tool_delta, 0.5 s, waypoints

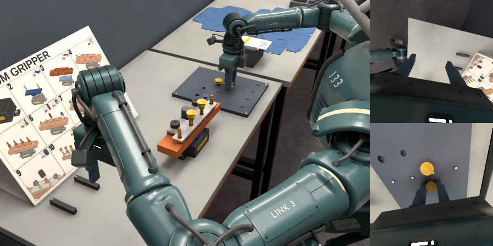R 152 682 1131, 0 100 0, 46 0 89, 25. L -134 527 517, -2 100 -1, -88 -1 48, 76. Base. Camera 699, 0 60 80, 100 0 0

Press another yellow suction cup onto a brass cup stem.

R500496483500500500475 L500500500 B500500500
